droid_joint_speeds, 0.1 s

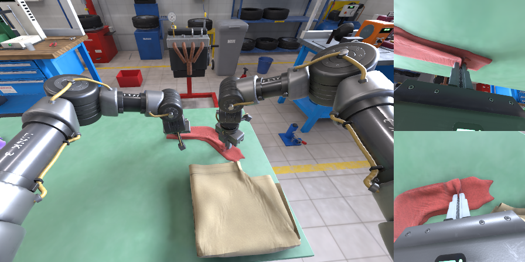R joints 103 10 -119 92 -70 4 41, 561 -141 828, 11 -13 -99, -77 -64 0, 3. L joints 92 10 -107 89 -68 -35 -8, 651 88 830, 60 4 -80, -7 100 0, 3. Torso joints 650. Base. Head 0 45. Camera 132 0 1348, 71 0 -71, 0 -100 0

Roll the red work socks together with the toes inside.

[0.04, -0.13, -0.02, -0.20, -0.14, 0.27, -0.16, 0.97, 0.00, 0.00, 0.00, 0.00, 0.00, 0.00, 0.00, 1.00, 0.000, 0.000, 0.000, 0.00, 0.00, 0.00]
